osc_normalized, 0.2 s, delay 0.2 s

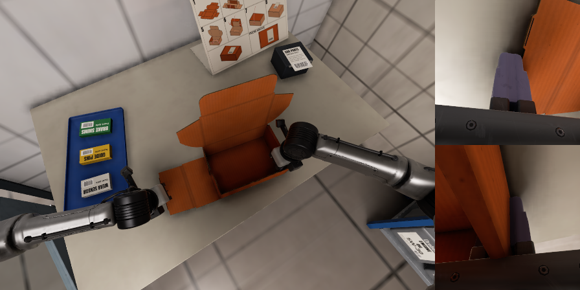R 421 -242 29, 0 0 -100, 26 -97 0, 9. L 358 158 26, 34 -14 -93, 31 -92 25, 0. Base. Head -6 66. Camera 220 -6 677, 41 -4 -91, -11 -99 0

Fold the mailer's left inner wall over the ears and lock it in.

[0.000, 0.000, 0.000, 0.000, 0.000, 0.000, 0.91, 0.034, -0.108, 0.186, 0.034, 0.078, -0.038, 1.00, 0.000, 0.000, 0.000, 0.000, 0.000]
